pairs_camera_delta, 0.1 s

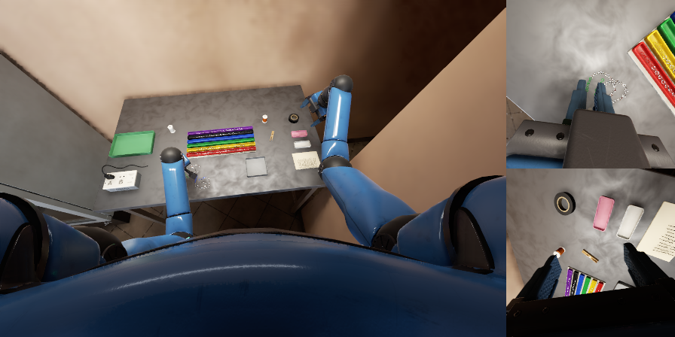R 268 -258 853, -22 17 96, 48 88 -5, 94. L -352 5 871, -22 21 95, 71 -64 31, 16. Camera 848, 0 -45 -89

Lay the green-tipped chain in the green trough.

R: position x=+0 y=+0 z=+1 | L: position x=+0 y=+3 z=+1 rotation rx=-1.0 ry=-0.1 rz=+0.8
